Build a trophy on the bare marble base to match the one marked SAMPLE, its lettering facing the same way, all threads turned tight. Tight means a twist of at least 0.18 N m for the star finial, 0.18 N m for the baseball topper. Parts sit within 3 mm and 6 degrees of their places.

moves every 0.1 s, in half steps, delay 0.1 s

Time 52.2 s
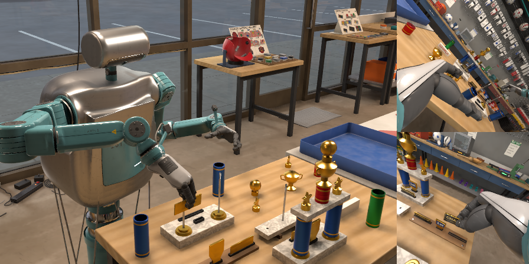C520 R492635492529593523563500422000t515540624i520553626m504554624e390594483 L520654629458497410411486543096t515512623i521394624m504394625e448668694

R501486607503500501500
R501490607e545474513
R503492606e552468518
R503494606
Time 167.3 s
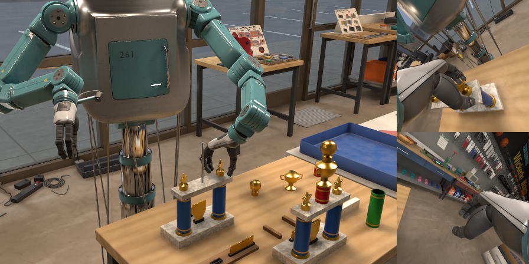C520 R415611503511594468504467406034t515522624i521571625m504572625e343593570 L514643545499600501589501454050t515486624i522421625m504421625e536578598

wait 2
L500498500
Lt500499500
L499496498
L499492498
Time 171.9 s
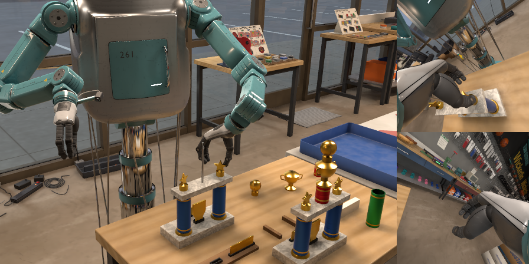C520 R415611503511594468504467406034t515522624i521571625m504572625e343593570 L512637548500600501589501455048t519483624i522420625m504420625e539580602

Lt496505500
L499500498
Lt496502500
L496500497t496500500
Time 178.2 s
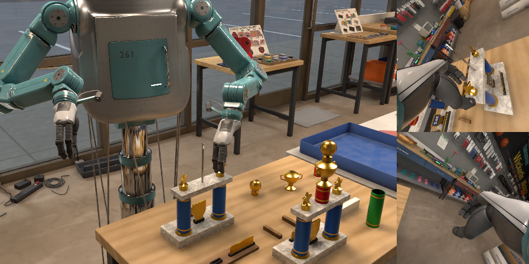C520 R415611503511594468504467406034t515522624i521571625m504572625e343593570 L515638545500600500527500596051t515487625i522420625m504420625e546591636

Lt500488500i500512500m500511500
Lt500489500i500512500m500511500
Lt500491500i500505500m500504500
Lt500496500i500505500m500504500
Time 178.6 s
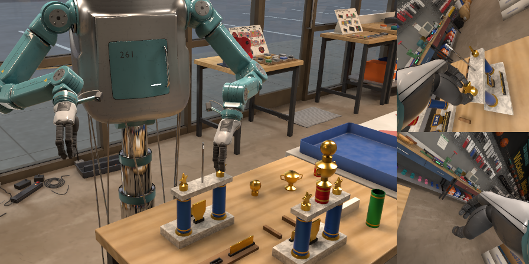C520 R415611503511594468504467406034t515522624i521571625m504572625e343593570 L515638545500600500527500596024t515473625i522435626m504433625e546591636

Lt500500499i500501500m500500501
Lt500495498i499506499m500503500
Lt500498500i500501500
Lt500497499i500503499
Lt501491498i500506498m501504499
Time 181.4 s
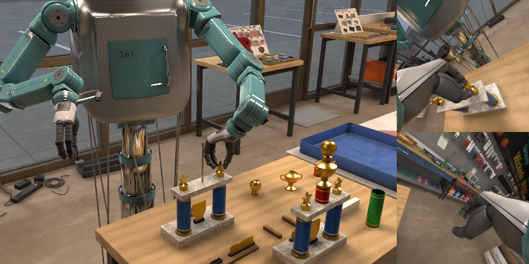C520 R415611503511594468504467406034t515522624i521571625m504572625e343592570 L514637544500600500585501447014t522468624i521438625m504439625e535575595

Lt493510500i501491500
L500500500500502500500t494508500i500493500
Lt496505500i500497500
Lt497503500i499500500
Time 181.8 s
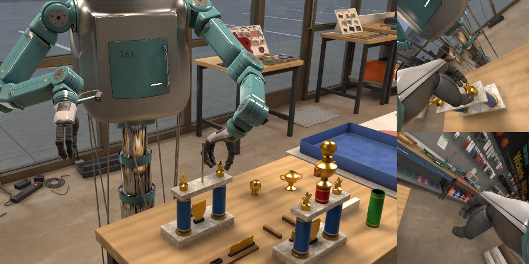C520 R415611503511594468504467406034t515522624i521571625m504572625e343592570 L514637544500600501584501446034t515478624i521428625m504429625e535575595

Lt500499500i500502500
Lt501498500
hold
Lt501498500
Lt501498500
L500496500t501502500i500496500m500496500
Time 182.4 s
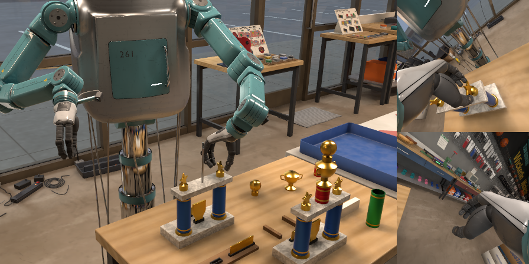C520 R415611503511594468504467406034t515522624i521571625m504572625e343592570 L514637544500600501584501446035t514479624i521429625m504429625e535575595

L500480500t502507500i500492500m500492500
L501462502t501508500
L504454503502494499500t500505500
L508454507503486496500
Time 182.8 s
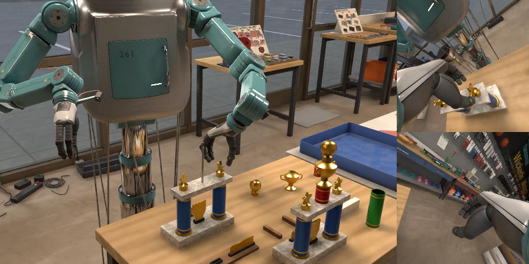C520 R415611503511594468504467406034t515522624i521571625m504572625e343592570 L514632544500600501584500446048t516485624i521422625m504422625e537574596

L517460516503476496500
L530470527505468497500
L540484533505464497500t500499500
L544496538504462495500
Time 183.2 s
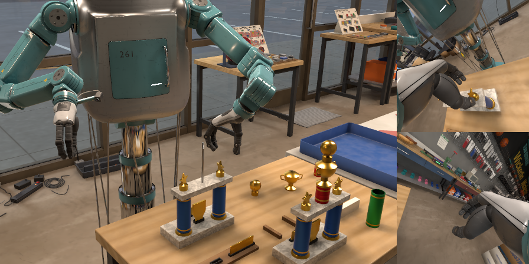C520 R415611503511594468504467406034t515522624i521571625m504572625e343592570 L519624549502600504593499463050t515486624i521421625m504421625e544573602

L545504540503462494500
L545510540503462494500
L544514538504464495500
L543516539503464494500
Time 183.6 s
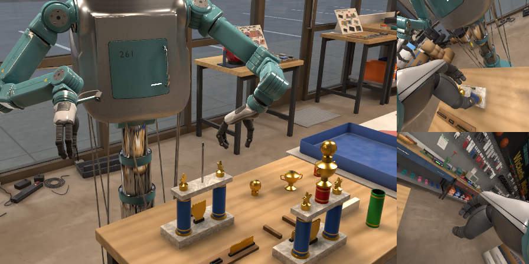C520 R415611503511594468504467406034t515522624i521571625m504572625e343592570 L529625557505600507599495491049t515485624i521421625m504421625e553575616

L543516539502462495500
L544518538502462495500e529490564
L544518538503464492500
L543520539503464492500
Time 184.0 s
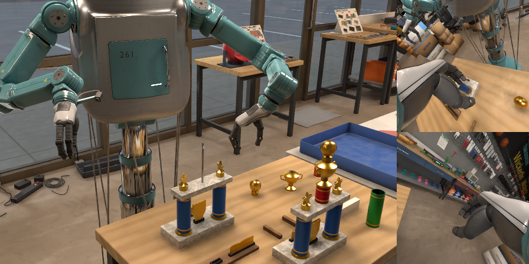C520 R415611503511594468504467406034t515522624i521571625m504572625e343592570 L538629566507599511598491519049t515485624i521421625m504421625e559574630

L544520538503462492500
L544520538502462490500
L543520539500464491500
L543520539500464491500
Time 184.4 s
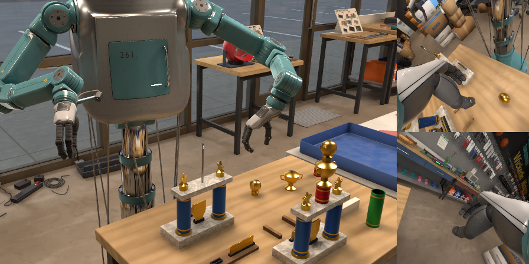C520 R415610503511594468504467406034t515522624i521571625m504572625e343593569 L548633574511598515588484545049t515485624i521421625m504421625e562571643

L544520538502464490500
L544520538501464488500
L544520538499464489500
L543518539499464489500
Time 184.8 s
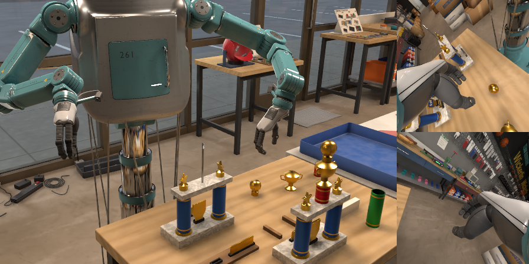C520 R415611503511594468504467406034t515522624i521571625m504572625e343593569 L557638583513597519571477567049t515485624i521421625m504421625e564566654

L543518539501464488500
L542520537501464488500
L544520538498464488500
L544520538498464488500
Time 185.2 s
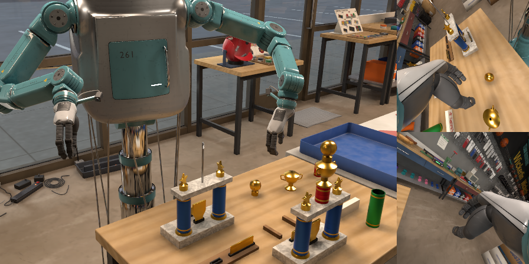C520 R415611503511594468504467406034t515522624i521571625m504572625e343593569 L566642591516596523548472583049t515485624i521421625m504421625e565560662

L543520539498464488500
L543520539497464486500
L543518539497466486500
L543518536499466485500
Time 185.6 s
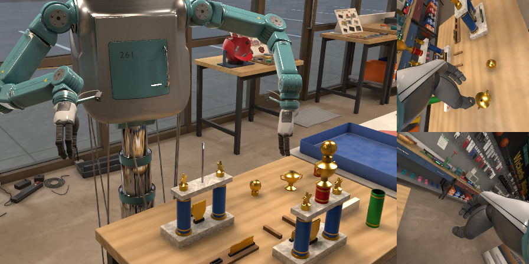C520 R415611503511594468504467406034t515522624i521571625m504572625e343593569 L576646600519595526521471593049t515485624i521421625m504421625e565553667

L544520538499464485500
L543520539497464486500
L543520539497466486500
L543520536496466484500
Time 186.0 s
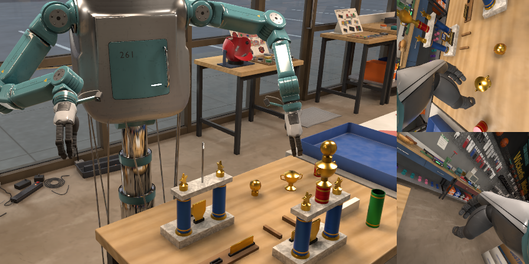C520 R415611503511594468504467406034t515522624i521571625m504572625e343593569 L585650608521593530493471595049t515485624i521421625m504421625e565550670

L543522536496464484500
L542522537496464484500
L542524537496466484500
L542526537495466482500
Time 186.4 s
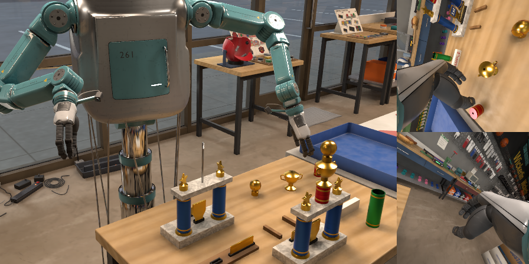C520 R415611503511594468504467406034t515522624i521571625m504572625e343593569 L595655616524591533465476591049t515485624i521421625m504421625e565552671

L542528537495466482500
L541530535495466482500
L539534532495466482500
L536538531495466482500
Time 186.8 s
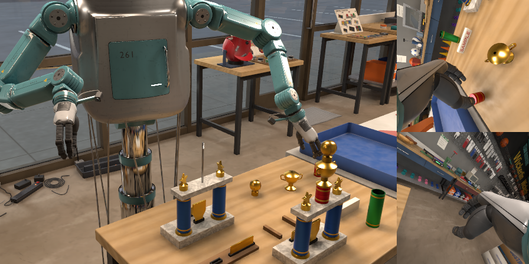C520 R415611503511594468504467406034t515522624i521571625m504572625e343593569 L604661624526589537441485579049t515485624i521421625m504421625e562558672

L530540527495468482500
L524542521495470482500
L515538512496476484500
L507530505496484488500
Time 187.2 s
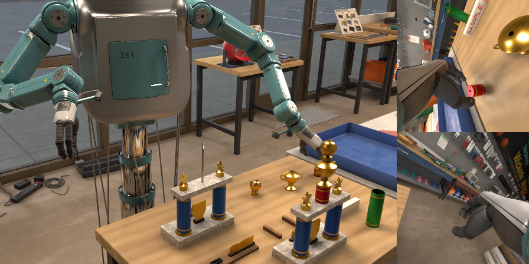C520 R415611503511594468504467406034t515522624i521571625m504572625e343593569 L610670630528587540423496563049t515485624i521421625m504421625e557571672

L502516504499492494500
L500506500
hold
hold
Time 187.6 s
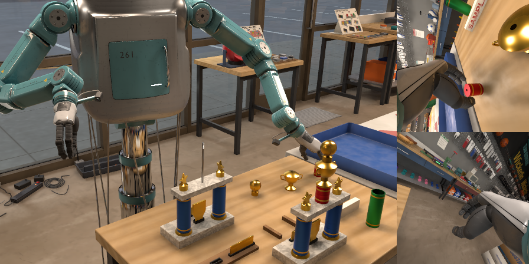C520 R415611503511594468504467406034t515522624i521571625m504572625e343593569 L611673630530586541419500559049t515485624i521421625m504421625e554577670

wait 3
L514510497
L528520497
L529534503
L523540513
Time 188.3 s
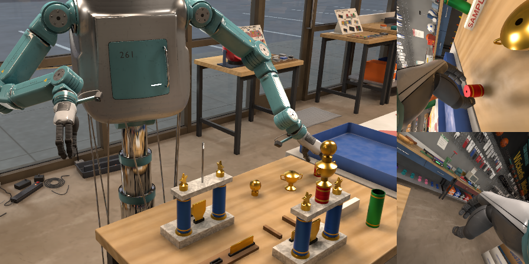C520 R415611503511594468504467406034t515522624i521571625m504572625e343593569 L613675630530586541419499559049t515485624i521421625m504421625e553580668

L514536515499498498500
L508524512
L503512505
hold
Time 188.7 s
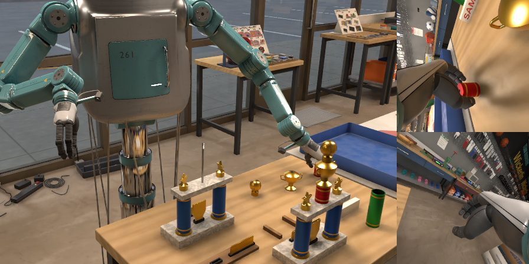C520 R415611503511594468504467406034t515522624i521571625m504572625e343593569 L617682633529586541419500558049t515485624i521421625m504421625e550586663

hold
Lt500497500i500503500m500502500
Lt500495500i500505500m500505500
Li500505500
Lt500496500i500505500m500504500
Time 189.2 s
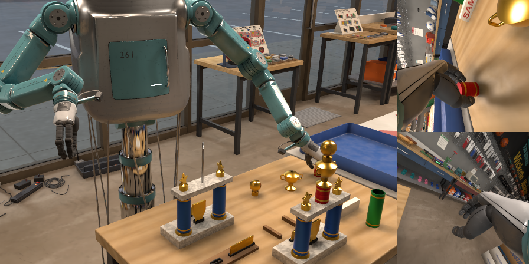C520 R415611503511594468504467406034t515522624i521571625m504572625e343593569 L617682633530586541419500559043t515482624i521424625m504424625e549586662

Lt500496500i500505500m500504500
Lt500496500i500505500m500504500
Lt500496500i500505500m500504500
Lt500501500i500499500m500504500
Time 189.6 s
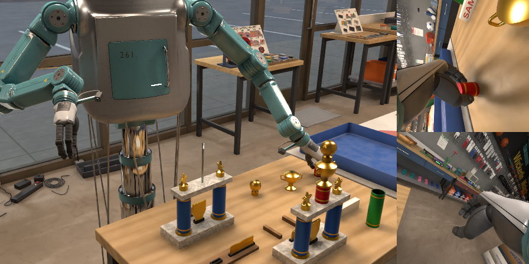C520 R415611503511594468504467406034t515522624i521571625m504572625e343593569 L617682633530586541419500559034t516478625i521430626m504429625e549586662

Li500499500m500505500
Lt500490498i500506499m500502500
Lt501479495i499513497m500503498
Lt501482496i500511498
Lt501482496i499511497m501505498
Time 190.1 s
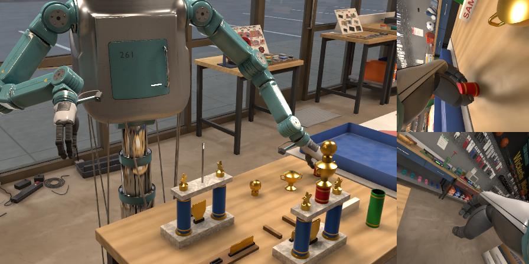C520 R415611503511594468504467406034t515522624i521571625m504572625e343593569 L617682633530586541419500559032t515477624i521431625m504430625e549586662

Lt502482496i499512497
hold
Lt502481495i500513496m500506498
hold
L500498500t502480494i500514496
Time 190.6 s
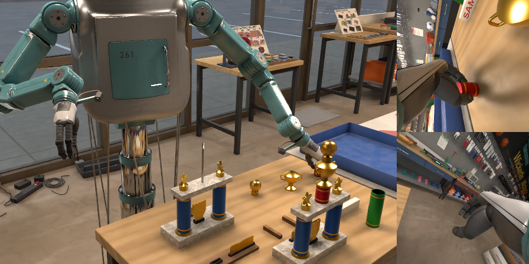C520 R415611503511594468504467406034t515522624i521571625m504572625e343593569 L617682633530586541419500559031t515476624i521431625m504430625e549586662

L500480500500502500500t502479494e515478512
L498458496500504500500m500507498
L493440486500514500500t502478494i498515496
L483430475500528500500
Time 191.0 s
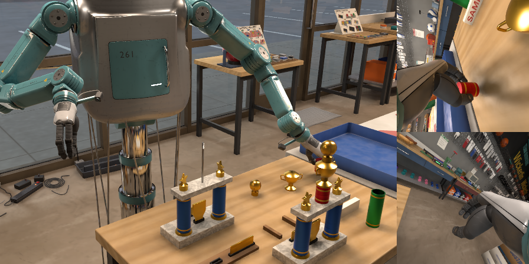C520 R415610503511594468504467406034t515522624i521571625m504572625e343592570 L617676632531586540421500561030t515476624i522431625m504430625e552582665

L474426459499536503500t503475492i499517495m501508497
L468430447499538503500
L464434440500538500500i499517495
L463438438500538500500
